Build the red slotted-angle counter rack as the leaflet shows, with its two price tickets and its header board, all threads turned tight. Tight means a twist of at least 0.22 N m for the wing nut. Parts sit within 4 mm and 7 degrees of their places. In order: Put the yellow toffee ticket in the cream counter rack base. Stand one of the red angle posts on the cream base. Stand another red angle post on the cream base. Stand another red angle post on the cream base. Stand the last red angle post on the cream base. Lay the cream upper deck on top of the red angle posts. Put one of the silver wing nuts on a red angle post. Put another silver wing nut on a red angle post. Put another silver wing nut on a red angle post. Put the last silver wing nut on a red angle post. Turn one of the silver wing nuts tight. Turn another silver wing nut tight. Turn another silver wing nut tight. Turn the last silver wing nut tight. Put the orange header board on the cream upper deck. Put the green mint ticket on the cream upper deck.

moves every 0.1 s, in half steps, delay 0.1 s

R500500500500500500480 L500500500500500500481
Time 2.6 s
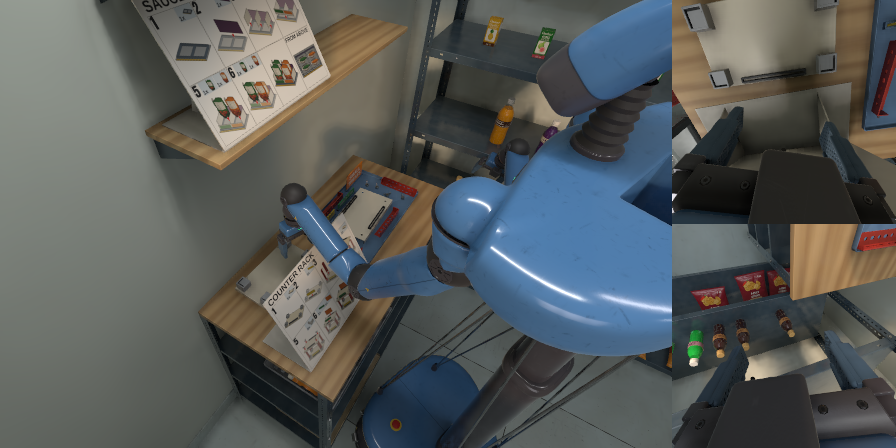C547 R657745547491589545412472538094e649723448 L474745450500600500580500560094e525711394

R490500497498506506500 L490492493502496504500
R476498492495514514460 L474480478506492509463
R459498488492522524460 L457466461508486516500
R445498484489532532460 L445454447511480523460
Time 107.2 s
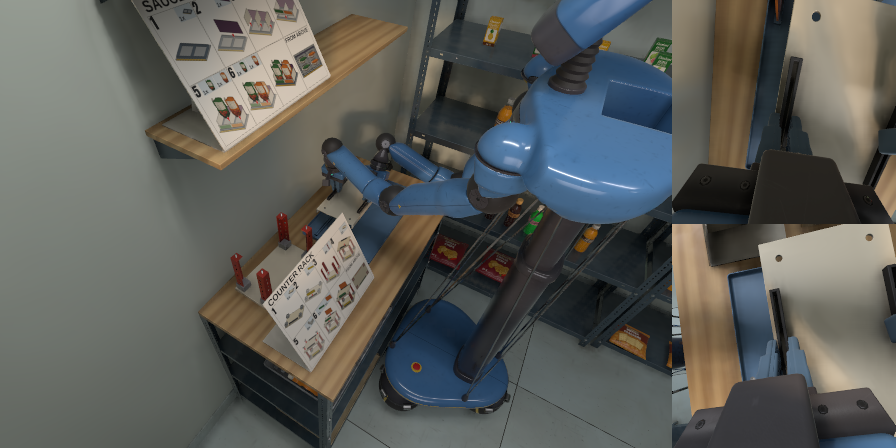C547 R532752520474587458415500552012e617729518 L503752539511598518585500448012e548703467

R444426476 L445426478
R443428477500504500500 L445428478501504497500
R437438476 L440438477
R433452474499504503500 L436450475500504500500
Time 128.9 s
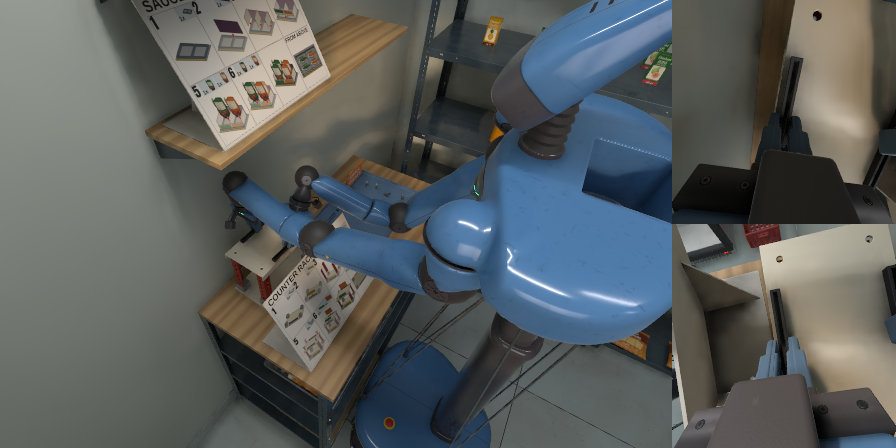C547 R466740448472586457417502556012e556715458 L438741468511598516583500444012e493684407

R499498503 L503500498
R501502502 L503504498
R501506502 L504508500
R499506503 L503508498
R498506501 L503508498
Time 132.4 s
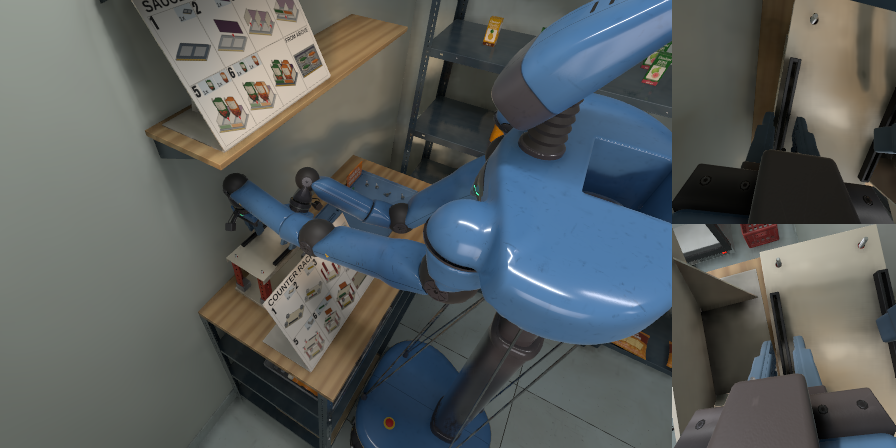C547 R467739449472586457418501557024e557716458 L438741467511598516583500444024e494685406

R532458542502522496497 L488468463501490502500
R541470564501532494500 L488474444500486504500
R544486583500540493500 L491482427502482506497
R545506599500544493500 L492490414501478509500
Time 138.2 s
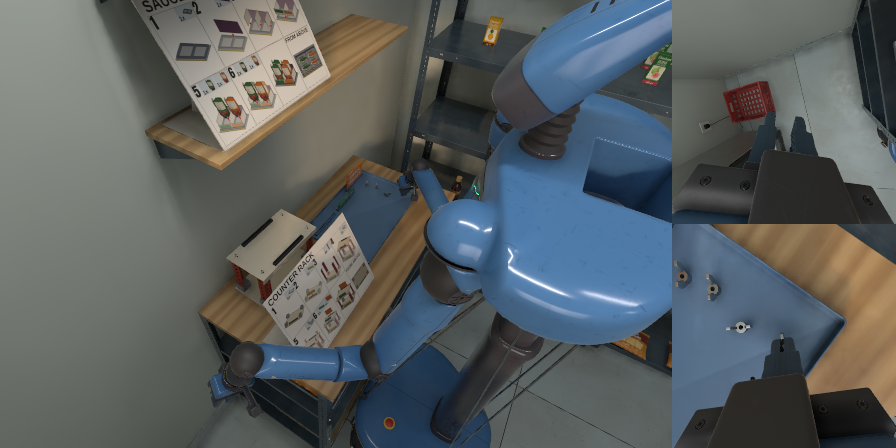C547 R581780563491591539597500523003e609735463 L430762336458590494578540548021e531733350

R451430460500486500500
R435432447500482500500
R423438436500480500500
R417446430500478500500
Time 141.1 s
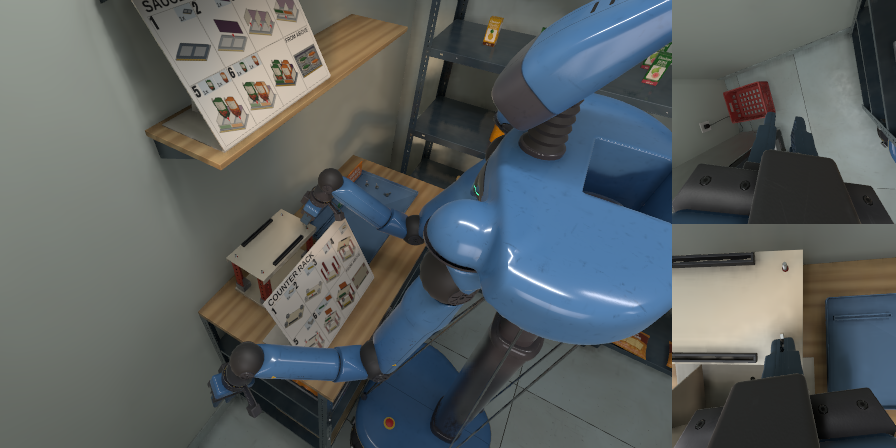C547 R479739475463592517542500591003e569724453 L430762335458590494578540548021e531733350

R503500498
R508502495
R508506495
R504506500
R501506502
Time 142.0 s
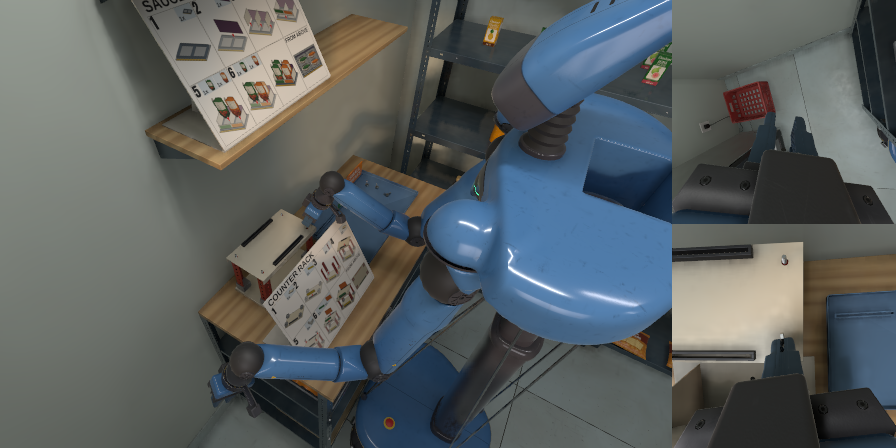C547 R480741474463591517542500591003e571726453 L430762335458590494578540548021e531733350

R500510500
R500508500
R500500500
hold
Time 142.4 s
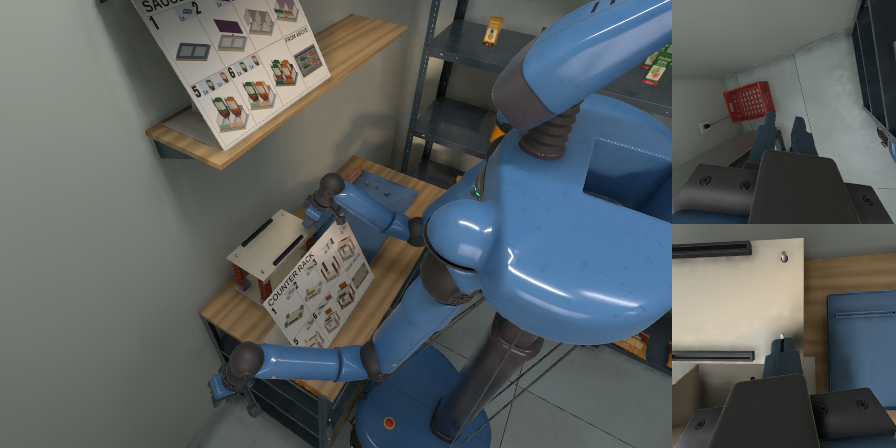C547 R480742474463592517542500591003e571726453 L430762335458590494578540548021e531733350

hold
hold
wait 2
R500500500500500500511
hold
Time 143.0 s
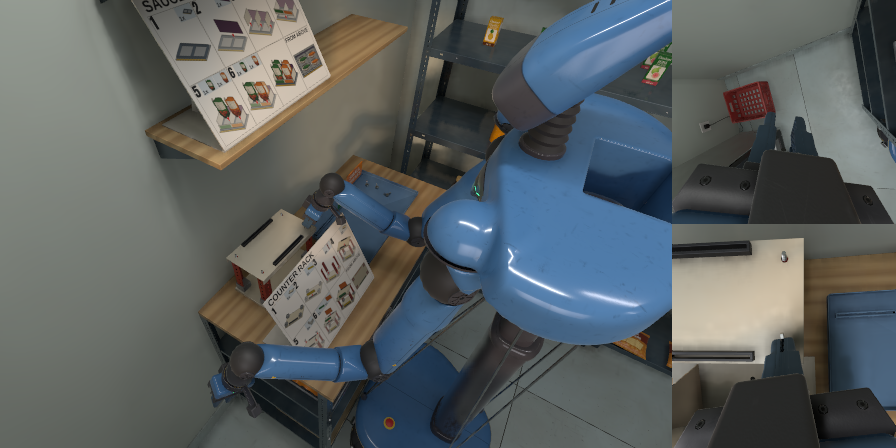C547 R480742474464592517542500591003e571726453 L430762335458590494578540548021e531733350

hold
hold
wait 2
R501498502
hold
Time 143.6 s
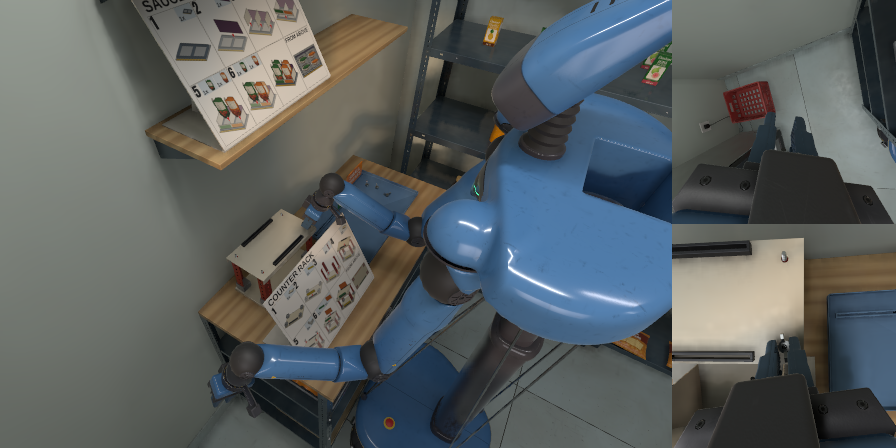C547 R480742474464592517542500591014e571726453 L430762335458590494578540548021e531733350

hold
hold
R500490500
R500480500
R502474503
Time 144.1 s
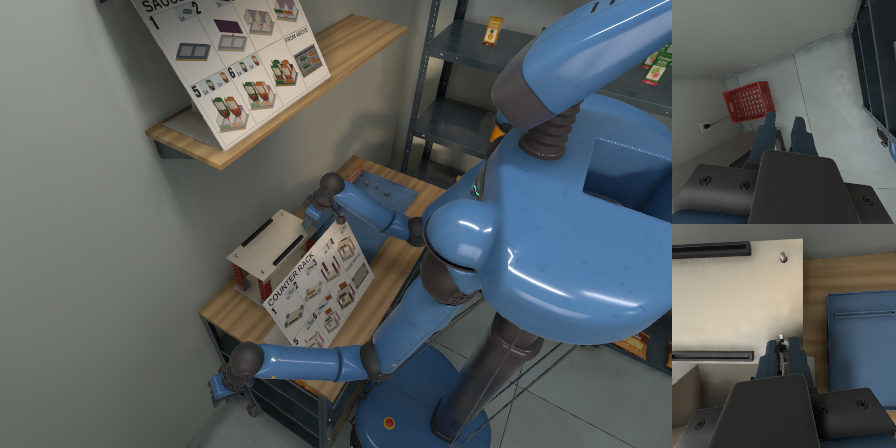C547 R480740475463592517542500591014e570725453 L430762335458590494578540548021e531733350

R508472512500504500500
R518476529499508498500
R531486549500514500500
R547500569500520500500
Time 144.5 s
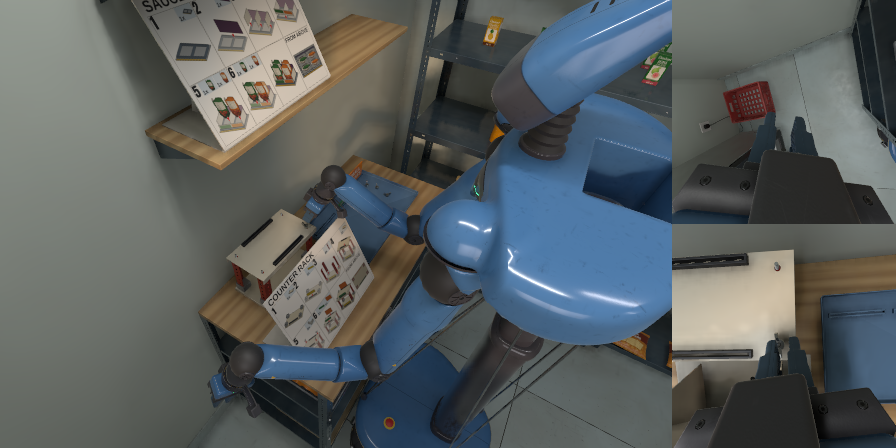C547 R483735479465592518545500589014e570725455 L430762335458590494578540548021e531733350

R560512585500524500500
R566520595500526500500
R568522599500528500500
R570522600502530499500
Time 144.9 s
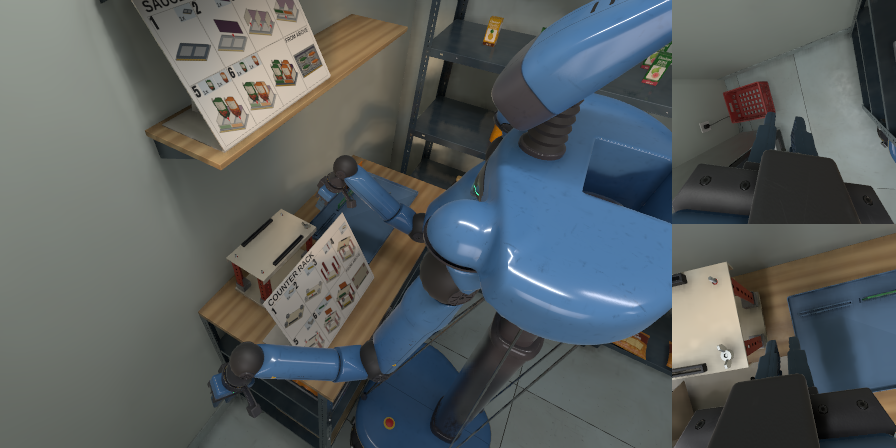C547 R498739501469592525563501577014e578728460 L430762336458590494578540548021e531733350

R570524600502530499503
R568526599502528499500
R570528598502528499500
R569532596502528499500
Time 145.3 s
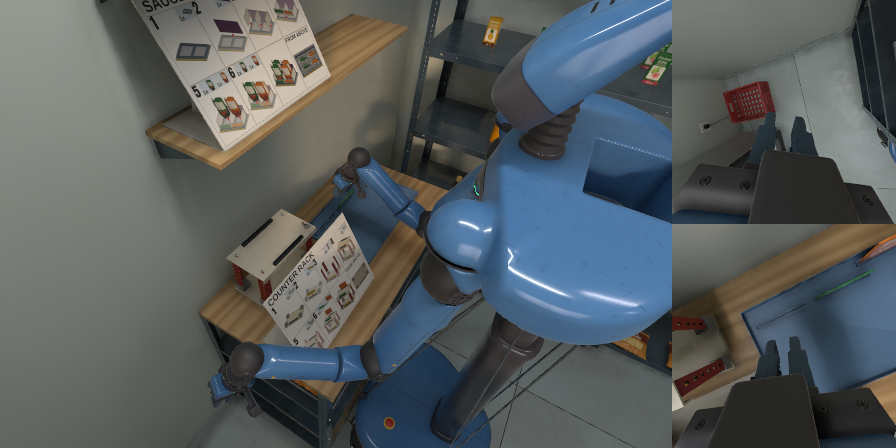C547 R513745523476592532579500562017e585730465 L430762335458590494578540548021e531733350

R566540595500528500500
R565546594500528500500
R566550591502526499500
R565554589503526501500
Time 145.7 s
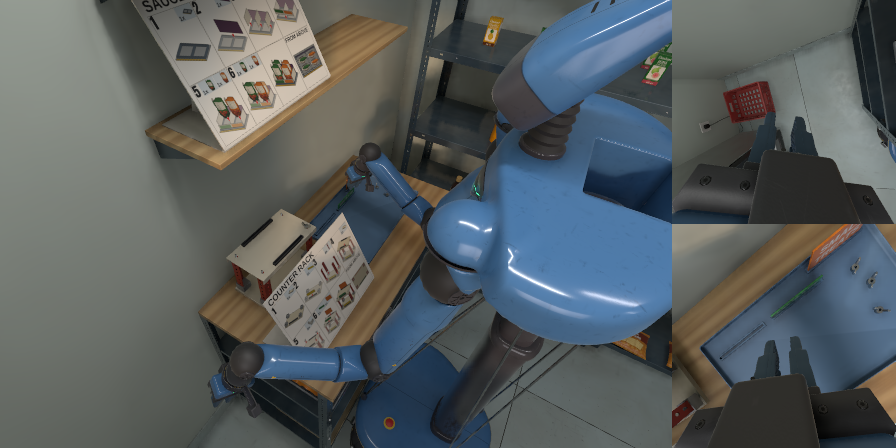C547 R526753541482592535589500546017e590730470 L430762335458590494578540548021e531733350

R562556589503526501500
R562554589502524499500
R563554590500524500500
R562554589500524500500
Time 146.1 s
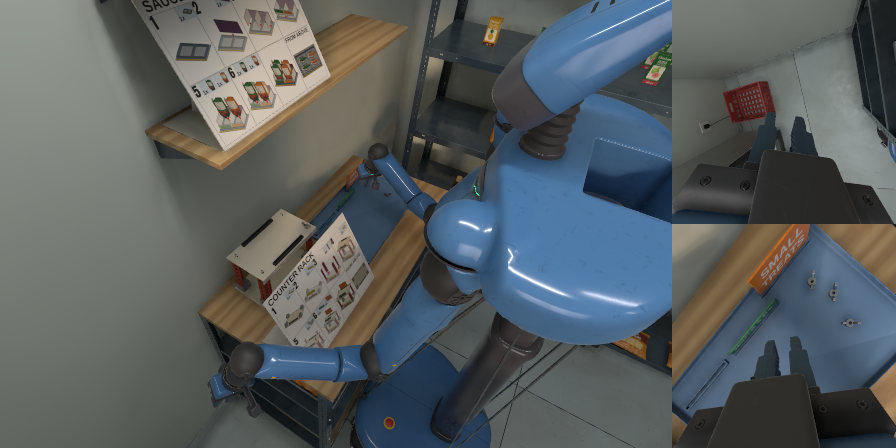C547 R542767564490592539596500526017e592728476 L430762335458590494578540548021e531733350

R560554582502524499500
R553550571503520501500
R540544555503514501500
R524534534500510500500
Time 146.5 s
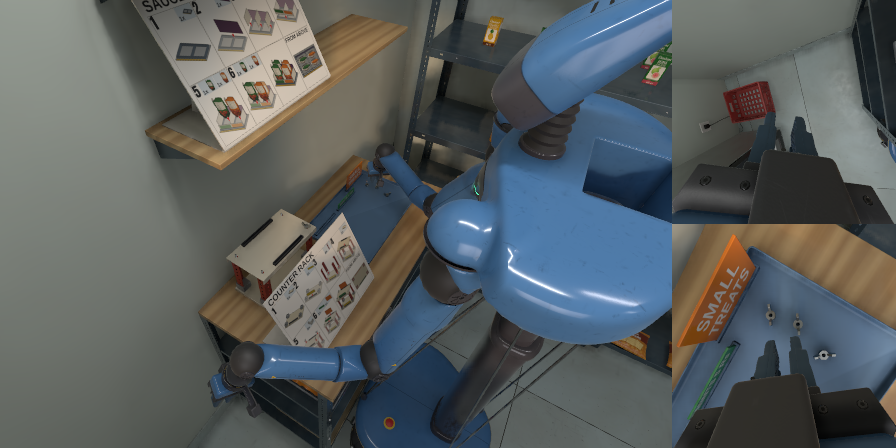C547 R553777578495592540599500513017e593725485 L430762336458590494578540548021e531733350

R514524517500506500500
R504514507
hold
hold
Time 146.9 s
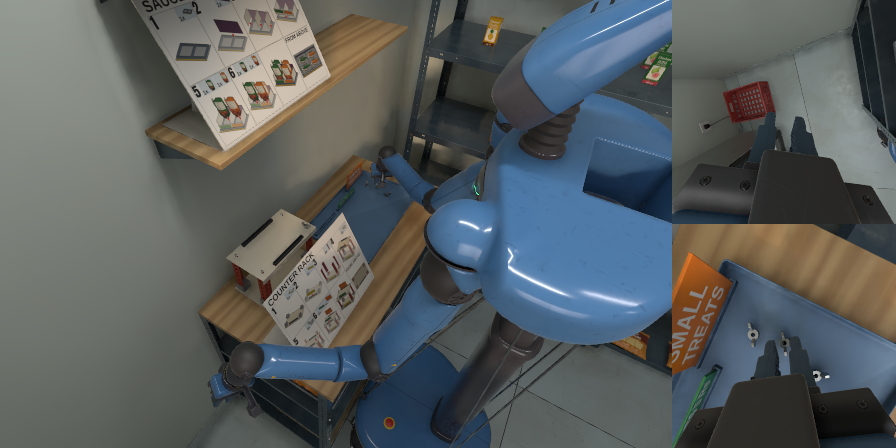C547 R555782582497592540600500509017e593724487 L430762336458590494578540548021e531733350

R500498500
R500500500
R498508501500504500500
R497516502501506502500
R497524502
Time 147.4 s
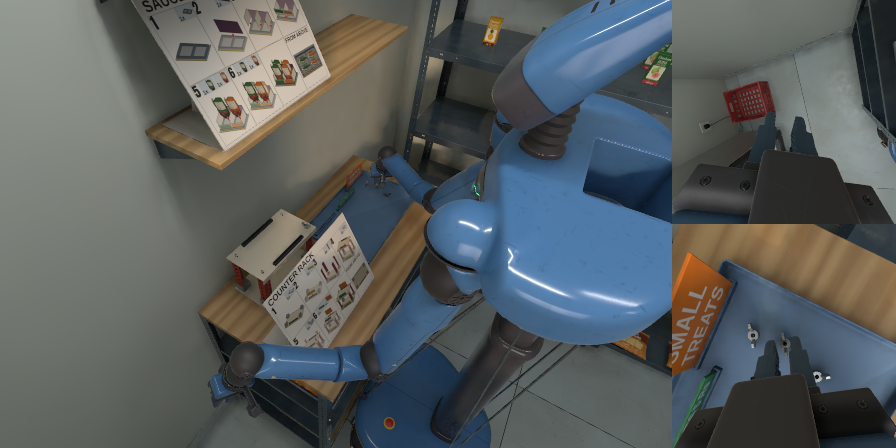C547 R555784582497591541600500507017e593724487 L430762335458590494578540548021e531733350

R500528500500502500500
R500524500
R500516500
R500508500
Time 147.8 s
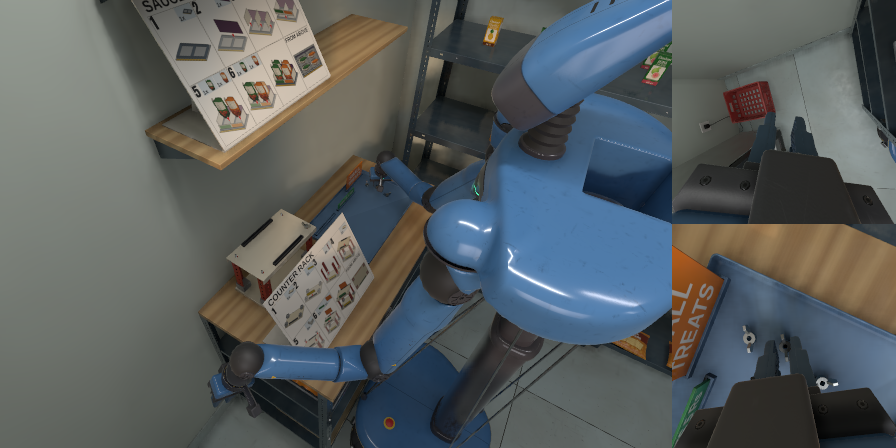C547 R555789582498591541600500506017e592723488 L430762336458590494578540548021e531733350

hold
hold
R500498500500500500483
hold
hold
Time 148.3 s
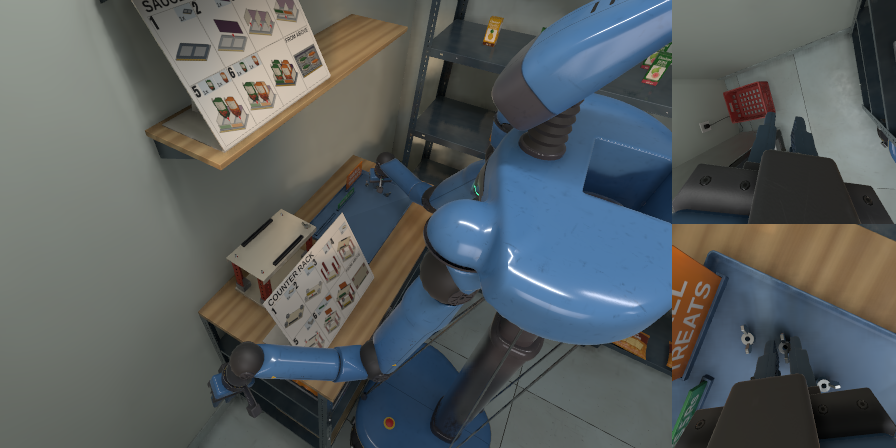C547 R555790582498591541600500506008e592723488 L430762335458590494578540548021e531733350

hold
hold
hold
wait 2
R500492500
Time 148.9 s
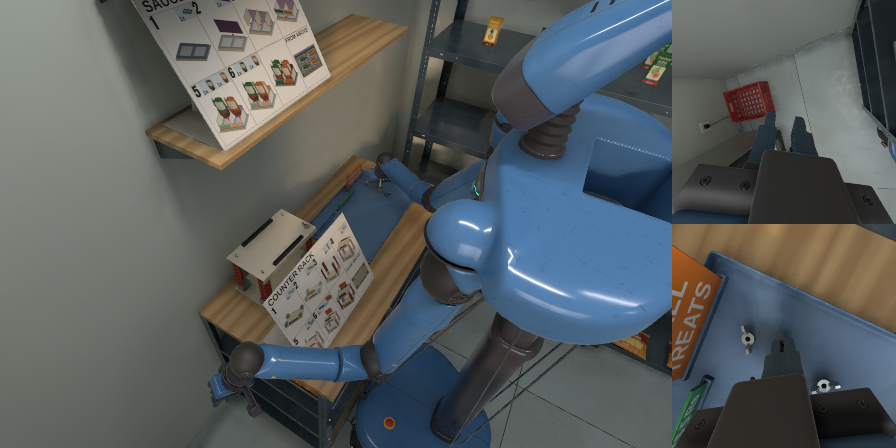C547 R555789582498591541600500506003e592723488 L430762335458590494578540548021e531733350

R500484500
R497476495500496500500
R489468490500492500500
R470462476500484500500
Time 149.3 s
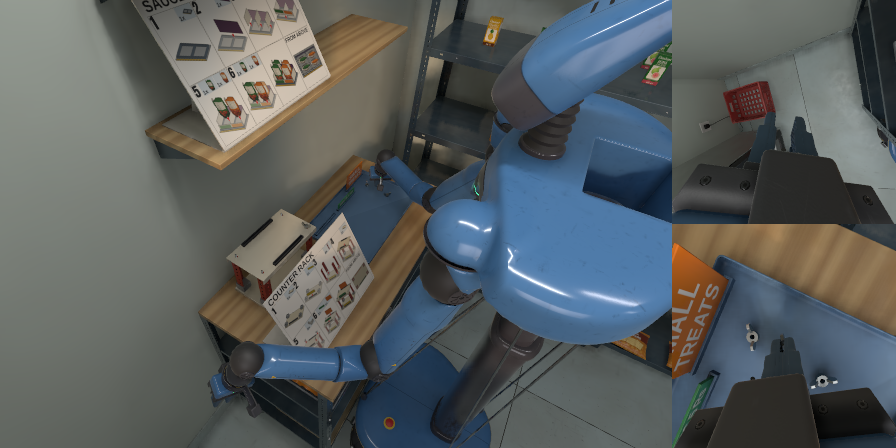C547 R554784581496591541600500509003e592724487 L430762336458590494578540548021e531733350

R452458462500472500500
R434456445500460500500
R418456429499452498500
R411458422499448498500
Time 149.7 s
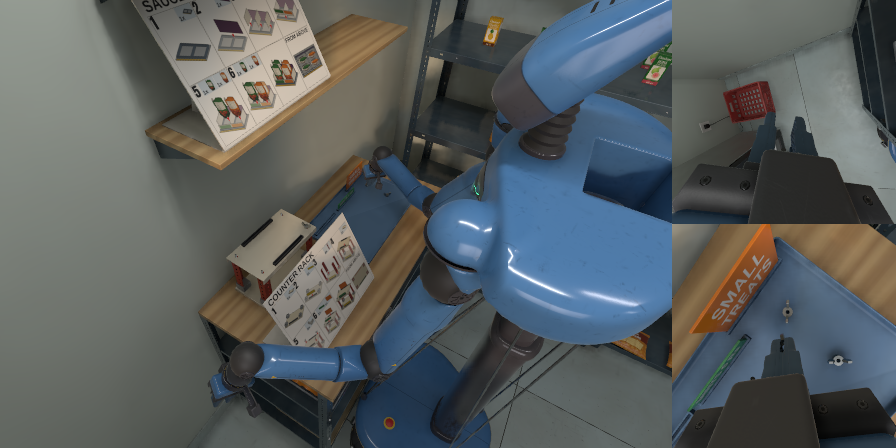C547 R540775570486591538593500536003e591727480 L430762335458590494578540548021e531733350

R407458419498444501500
R407456419498442501500
R406456418498442501500
R405456416498444501500
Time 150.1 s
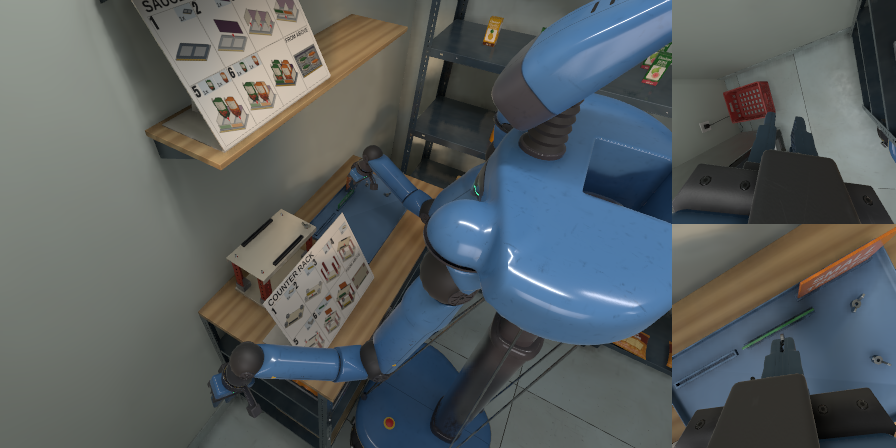C547 R517764549470591527566500575003e588727476 L430762335458590494578540548021e531733350

R408456417500444500500
R408454417500442500500
R408456417498444501500
R410456415498444501500
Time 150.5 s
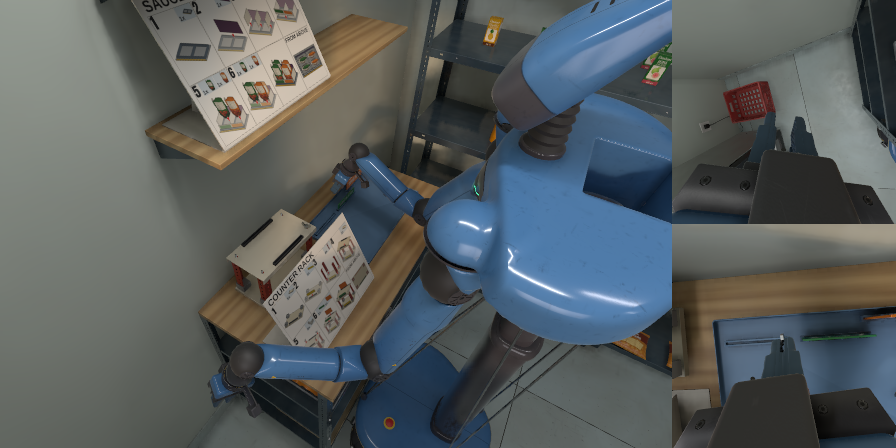C547 R497755531461591512529500596003e580725475 L430762335458590494578540548021e531733350

R410456415500444500500
R410454415500444500500
R412456416498444501500
R414456418498444501500
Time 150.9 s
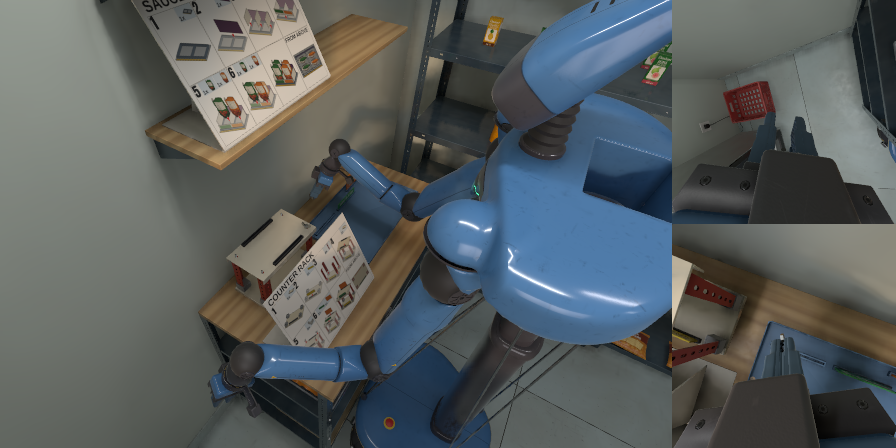C547 R480746514460591497492500600003e567718475 L430762335458590494578540548021e531733350

R415456417500444500500
R420460421500448500500
R429466427500452500500
R444478443498462501500
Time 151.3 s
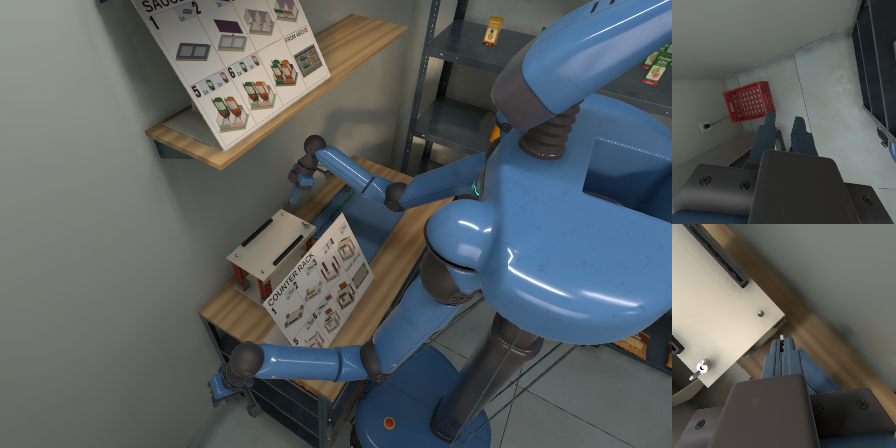C547 R460737495465592480450500586003e552706475 L430762335458590494578540548021e531733350

R461492458498474501500
R479506475498484501500
R492512491
hold
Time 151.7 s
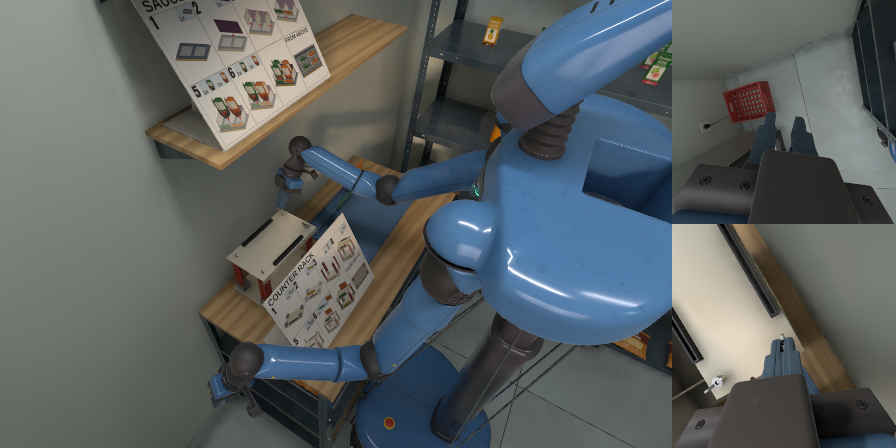C547 R456739491467591476441501581003e547701474 L430762335458590494578540548021e531733350

R501502502501500502500
hold
hold
hold
R502502496
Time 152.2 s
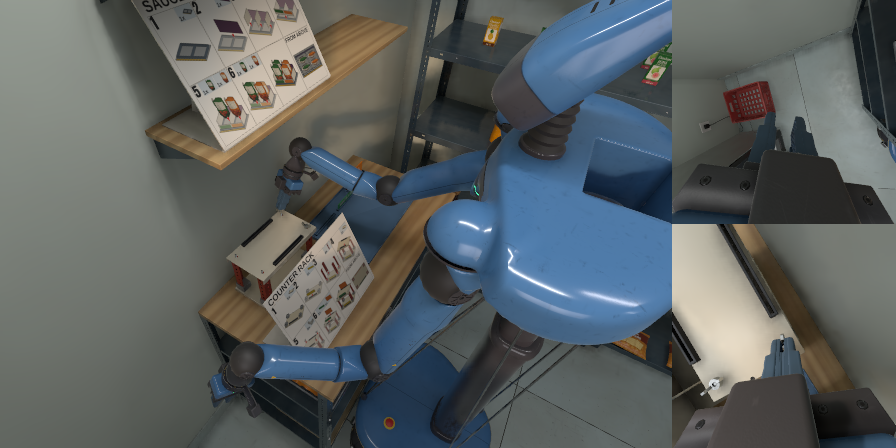C547 R456739491467591476441500581003e548701474 L430762335458590494578540548021e531733350

R504504495
R502506496
R501508497
R500508500
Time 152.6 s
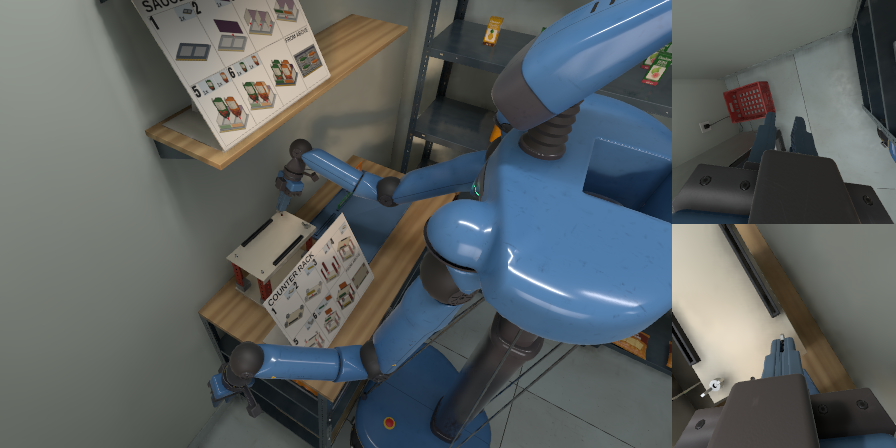C547 R457740490467591476441500581003e548702473 L430762335458590494578540548021e531733350

R500508500
R500508500
R500512500
R498510501
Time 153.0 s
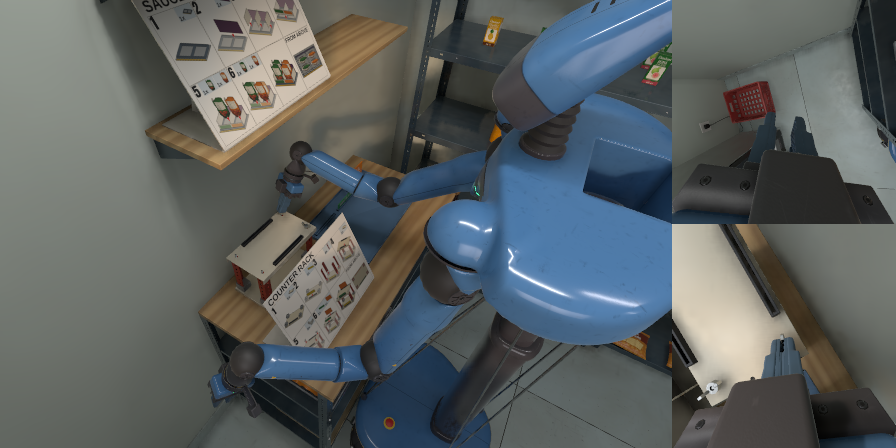C547 R457742490467591476441500581003e548702473 L430762335458590494578540548021e531733350

R500508500
R500500500500500500500
hold
hold
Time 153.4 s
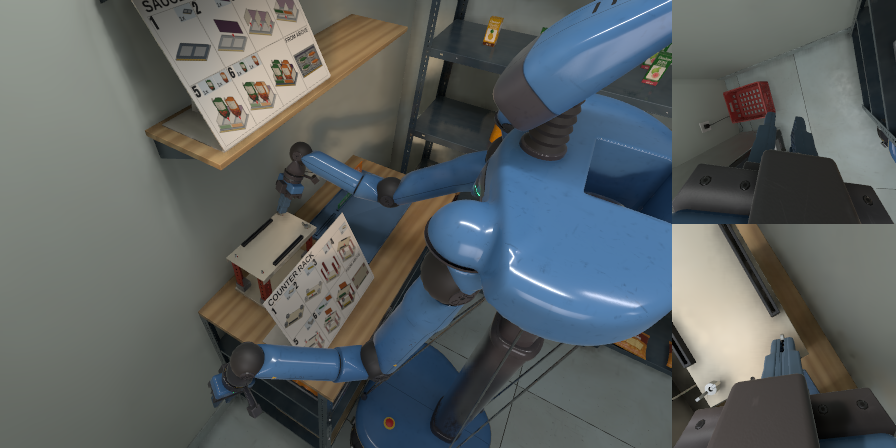C547 R456742490467591476441500581003e548702473 L430762335458590494578540548021e531733350

hold
hold
hold
R500500500500500500511
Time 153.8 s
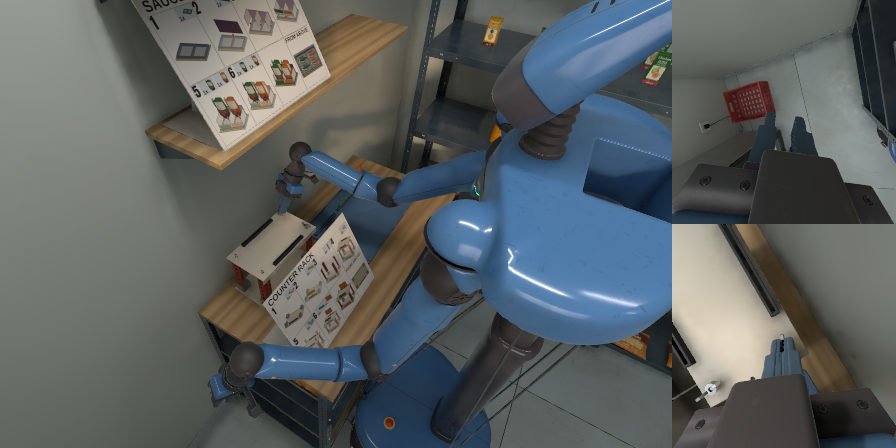C547 R457742490467592476441500581003e548702473 L430762335458590494578540548021e531733350

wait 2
R500498500499500503500
hold
R500500500500500500500
hold
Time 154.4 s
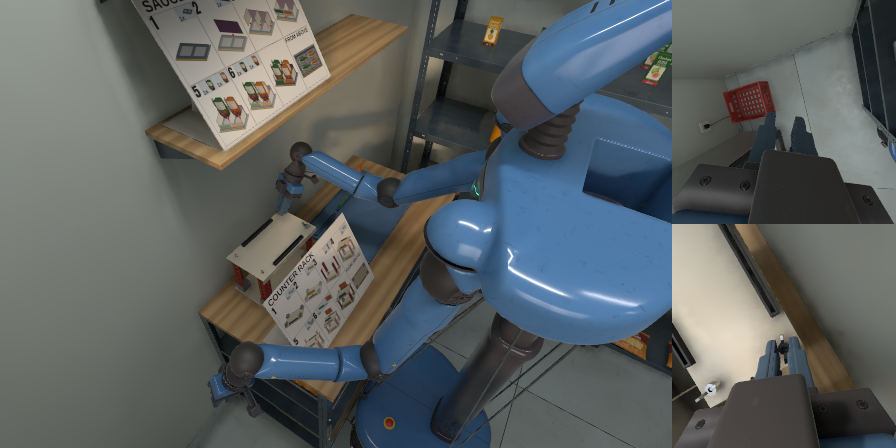C547 R456742490466591476441500581014e549703473 L430762335458590494578540548021e531733350

hold
hold
hold
R501490502
R501480502
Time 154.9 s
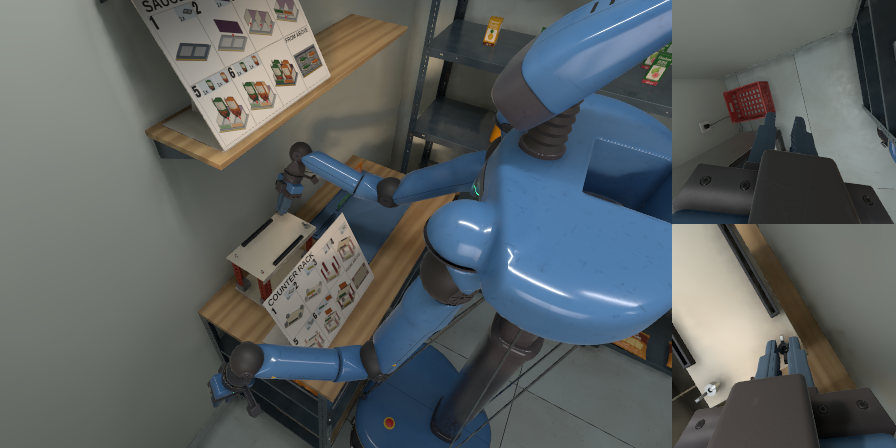C547 R456741490467591476441500581014e548702473 L430762335458590494578540548021e531733350

R505472504
R513472509500502500500
R527482520501504497500
R546496535501506497500
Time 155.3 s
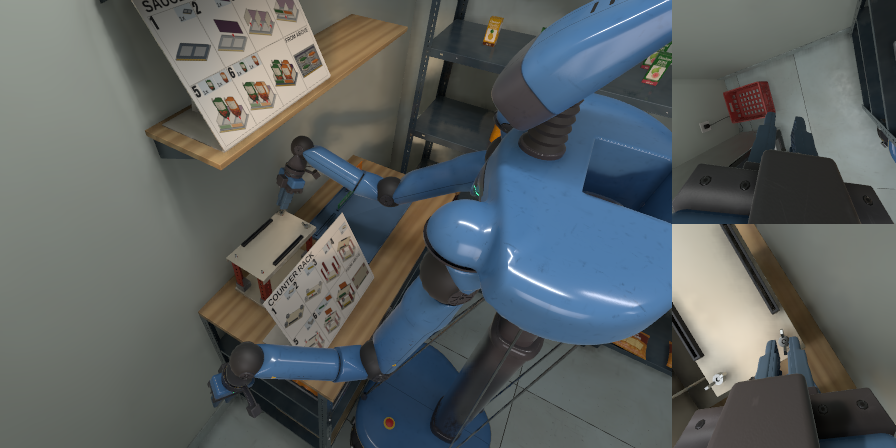C547 R459736492467592477442500582014e549703474 L430762335458590494578540548021e531733350

R568514549501508497500
R582528561501510497500
R591536567502510496500
R597540569501510494500
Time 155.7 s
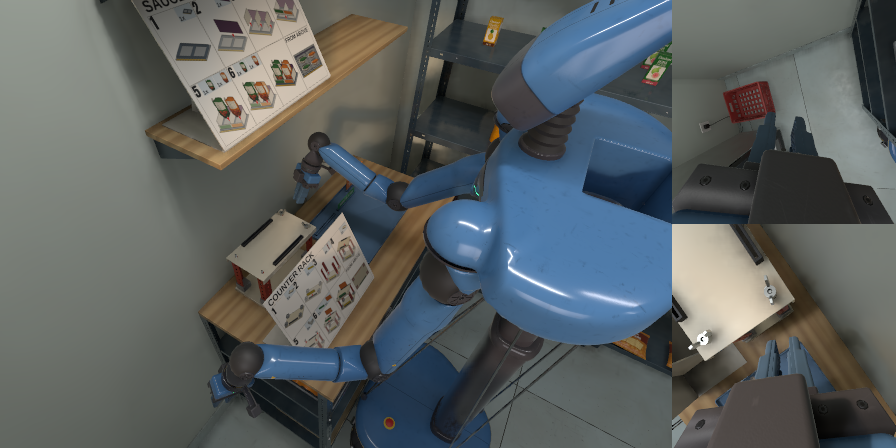C547 R476741505467592480448500586014e561712477 L430762336458590494578540548021e531733350

R597540569501512494500
R597540569501512494503
R597540569502510496500
R597540569502510496500
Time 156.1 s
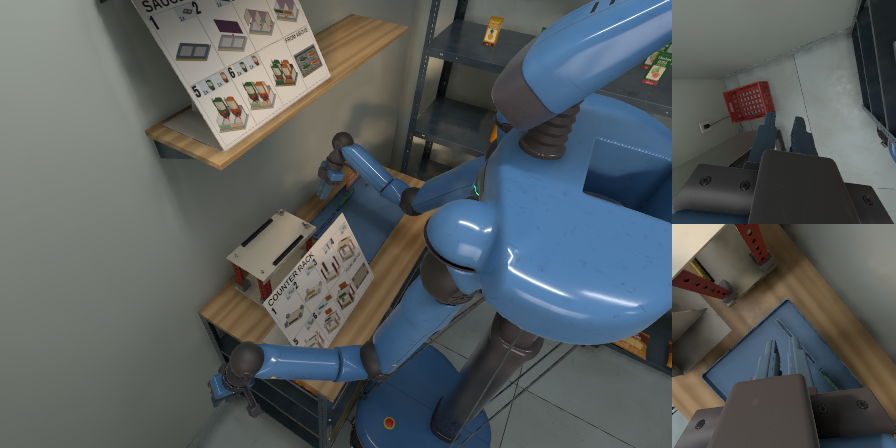C547 R500752522469594484457501590017e574720480 L430762335458590494578540548021e531733350

R597540569501512494500
R595540570503512493500
R594540568503512493500
R596542567501512494500
